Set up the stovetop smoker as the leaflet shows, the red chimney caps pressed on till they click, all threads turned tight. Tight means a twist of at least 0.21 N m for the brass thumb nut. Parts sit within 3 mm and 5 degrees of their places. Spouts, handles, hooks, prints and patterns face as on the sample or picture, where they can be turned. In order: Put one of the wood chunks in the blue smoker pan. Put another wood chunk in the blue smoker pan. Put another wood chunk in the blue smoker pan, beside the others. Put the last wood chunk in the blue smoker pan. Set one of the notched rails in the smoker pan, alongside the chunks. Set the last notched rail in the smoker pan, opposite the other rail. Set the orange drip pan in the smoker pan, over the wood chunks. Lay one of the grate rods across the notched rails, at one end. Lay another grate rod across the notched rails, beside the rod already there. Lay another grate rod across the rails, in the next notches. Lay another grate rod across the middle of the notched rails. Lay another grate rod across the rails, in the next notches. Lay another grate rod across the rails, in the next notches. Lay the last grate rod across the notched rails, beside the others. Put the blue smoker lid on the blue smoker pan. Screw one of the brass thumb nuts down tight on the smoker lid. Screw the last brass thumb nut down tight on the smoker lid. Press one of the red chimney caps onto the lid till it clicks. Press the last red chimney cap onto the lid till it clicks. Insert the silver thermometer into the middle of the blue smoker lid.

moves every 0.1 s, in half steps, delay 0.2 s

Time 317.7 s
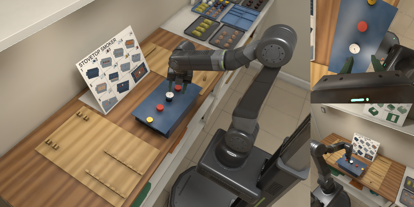C549 R540716456500600500599501486054e597609405

R560466450
R550474460
R537480469
R523486478
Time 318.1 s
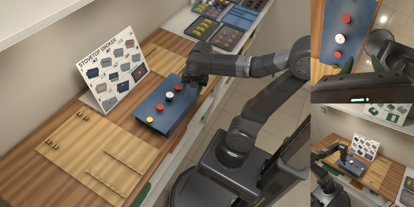C549 R553708444499600500599501486054e618609394

R515492487
R507496495
hold
R498500500
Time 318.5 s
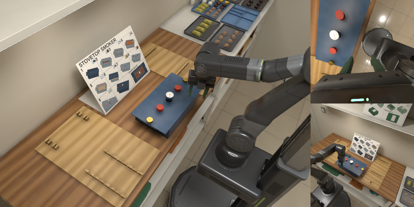C549 R559705440499600500599501486054e627611390

hold
hold
hold
hold
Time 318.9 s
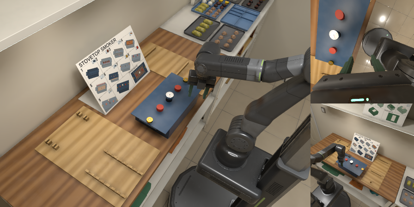C549 R558705440500600500599500486054e628611390

hold
hold
hold
hold
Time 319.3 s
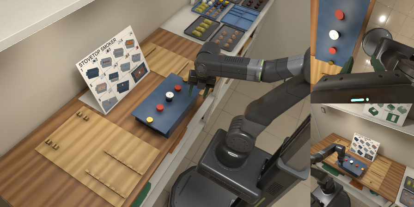C549 R558705440500600500599500486054e628611390

done
